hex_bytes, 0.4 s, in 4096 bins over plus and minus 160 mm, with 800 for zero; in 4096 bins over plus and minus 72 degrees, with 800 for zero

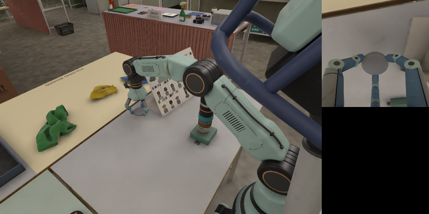R -133 633 781, 0 100 0, 97 0 26, 57, tips 0 -37 146, 31 18 146, -31 18 146. Base. Camera 701, -2 62 79, 100 4 0

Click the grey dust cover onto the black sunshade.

61AA9F4C9800800800B36800800800800800800800800800800800800
